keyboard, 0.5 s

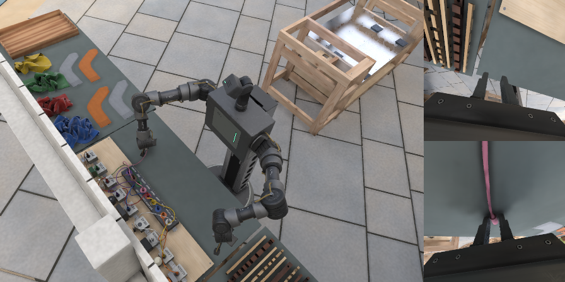R -255 1730 1141, 2 81 59, -100 0 4, 20. L 220 1502 454, 22 94 26, -76 0 65, 27. Base. Camera 1745, 8 83 56, 100 -9 0

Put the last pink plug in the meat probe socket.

R> d1 r17 s9 x20
